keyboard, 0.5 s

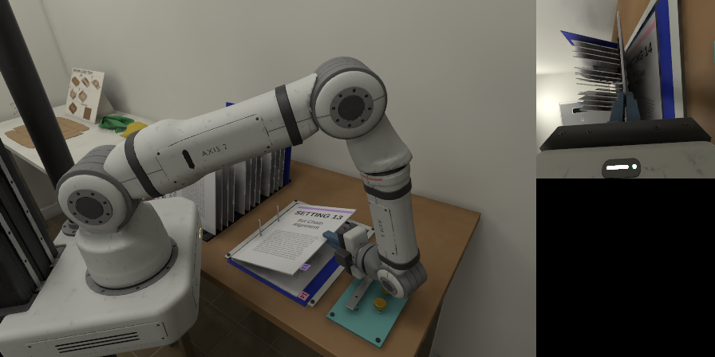R 108 552 659, -48 25 84, 20 97 -17, 3. Base. Camera 609, -4 49 87, 100 8 0

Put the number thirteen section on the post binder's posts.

> f2 z40
